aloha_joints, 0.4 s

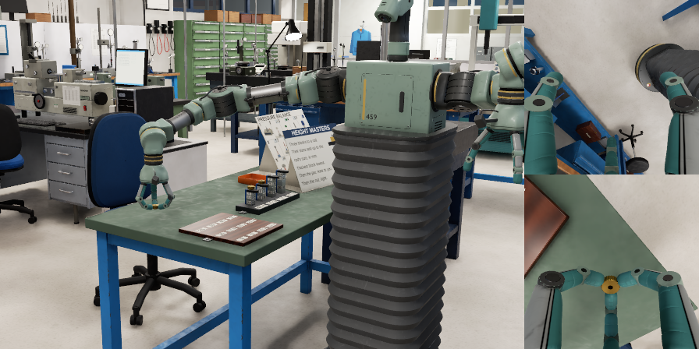R joints 68 68 -90 54 -108 81 -144, 441 -640 46, 0 0 -100, 27 -96 0, 21, tips 0 -20 132, 15 8 132, -16 8 133. L joints 113 71 -101 106 -122 122 -97, 424 418 304, 0 0 -100, 0 -100 0, 142, tips 0 82 147, 71 -41 147, -71 -41 147. Torso joints 431. Base. Camera 1839 691 582, -82 -53 -22, -55 84 1
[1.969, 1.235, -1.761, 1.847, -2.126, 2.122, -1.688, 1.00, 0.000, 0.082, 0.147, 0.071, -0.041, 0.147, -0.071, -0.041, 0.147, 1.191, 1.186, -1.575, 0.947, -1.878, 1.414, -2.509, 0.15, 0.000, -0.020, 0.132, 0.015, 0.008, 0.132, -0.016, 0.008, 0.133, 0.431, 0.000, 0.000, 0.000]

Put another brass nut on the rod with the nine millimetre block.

[1.969, 1.235, -1.761, 1.846, -2.126, 2.121, -1.688, 1.00, 0.000, 0.082, 0.147, 0.071, -0.041, 0.147, -0.071, -0.041, 0.147, 1.301, 1.143, -1.607, 1.246, -2.028, 1.503, -2.376, 0.04, 0.000, -0.018, 0.131, 0.012, 0.007, 0.130, -0.013, 0.007, 0.131, 0.431, 0.000, 0.000, 0.000]
